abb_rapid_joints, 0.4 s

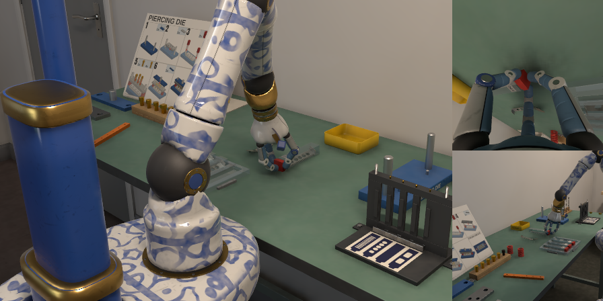R joints 5 28 34 119 -46 29 -59, 490 171 21, 28 4 -96, -51 85 -11, 19, tips 0 -21 146, 7 4 147, -20 14 148. Torso joints 496. Base. Camera -522 -789 663, 61 69 -40, 74 -67 -4
MoveAbsJ [4.7,28.1,34.4,118.9,-45.5,28.6,-58.8], vmax, fine, tool0;
g_MoveTo 19.3;
Set_thumb [0.0,-21.1,146.1];
Set_index [6.9,4.0,146.6];
Set_middle [-19.6,13.7,147.7];
Set_torso [496.4];
Set_base [0.0,0.0,0.0];

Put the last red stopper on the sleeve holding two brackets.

MoveAbsJ [4.8,28.8,34.4,117.9,-45.4,29.0,-59.4], vmax, fine, tool0;
g_MoveTo 4.4;
Set_thumb [0.0,-11.1,141.7];
Set_index [6.8,4.0,146.6];
Set_middle [-9.9,1.2,142.0];
Set_base [-0.1,0.0,0.0];
